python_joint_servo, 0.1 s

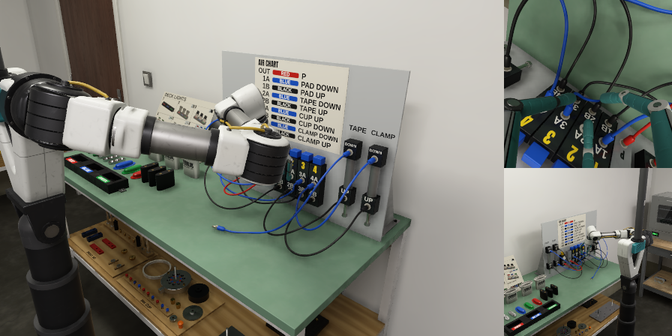R joints 72 46 -80 110 53 -89 -31, 661 -230 170, 40 -14 -91, -3 99 -17, 40, tips 0 -26 199, 23 14 200, -23 14 200. Torso joints 495. Base. Camera -223 -933 668, 67 63 -38, 69 -72 1
arm.servo_j([1.264, 0.802, -1.389, 1.921, 0.917, -1.549, -0.539])
arm.gripper.move(0.040)
arm.move_thumb(0.000, -0.026, 0.199)
arm.move_index(0.023, 0.014, 0.200)
arm.move_middle(-0.023, 0.014, 0.200)
torso.move(0.495)
base.move(0.000, 0.000, 0.000)

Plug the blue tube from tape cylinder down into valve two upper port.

arm.servo_j([1.301, 0.719, -1.345, 1.656, 1.119, -1.542, -0.699])
arm.move_thumb(0.000, -0.027, 0.200)
